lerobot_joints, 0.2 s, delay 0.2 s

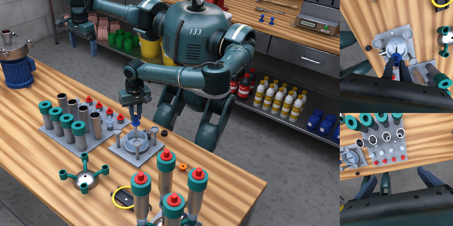R joints 107 77 -81 120 -73 110 -134, 340 -337 319, 0 0 -100, 0 -100 0, 110. L joints 97 14 -101 100 -84 79 -37, 399 -8 163, 0 0 -100, 85 -52 0, 17. Torso joints 382. Base. Camera 1140 658 949, -65 -45 -61, -59 81 4
{"right_j1.pos": 106.7, "right_j2.pos": 77.2, "right_j3.pos": -80.6, "right_j4.pos": 120.3, "right_j5.pos": -73.0, "right_j6.pos": 109.9, "right_j7.pos": -133.6, "right_grip.pos": 100, "left_j1.pos": 97.2, "left_j2.pos": 13.8, "left_j3.pos": -101.5, "left_j4.pos": 99.8, "left_j5.pos": -84.4, "left_j6.pos": 79.3, "left_j7.pos": -36.7, "left_grip.pos": 15, "t1.pos": 382.0, "forward.pos": 0.0, "left.pos": 0.0, "turn_left.pos": 0.0}

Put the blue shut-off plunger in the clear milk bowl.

{"right_j1.pos": 106.7, "right_j2.pos": 77.2, "right_j3.pos": -80.6, "right_j4.pos": 120.3, "right_j5.pos": -73.0, "right_j6.pos": 109.9, "right_j7.pos": -133.6, "right_grip.pos": 100, "left_j1.pos": 95.4, "left_j2.pos": 13.6, "left_j3.pos": -102.9, "left_j4.pos": 99.6, "left_j5.pos": -86.4, "left_j6.pos": 77.7, "left_j7.pos": -36.5, "left_grip.pos": 0, "t1.pos": 382.0, "forward.pos": 0.0, "left.pos": 0.0, "turn_left.pos": 0.0}
